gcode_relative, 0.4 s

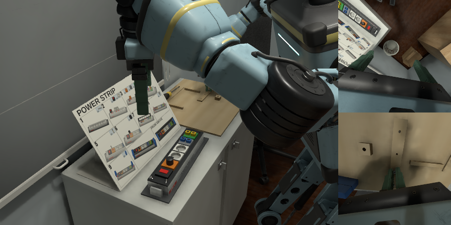R 266 -612 28, 0 0 -100, 98 -18 0, 8. L 509 263 459, 0 0 -100, 0 100 0, 110. Base. Camera 457 838 753, 1 -86 -51, -100 1 -2

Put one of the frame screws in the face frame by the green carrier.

T1 G91 G1 X0.4 Y0.3 Z39.9 A0.0 B0.0 C0.0 S0.0
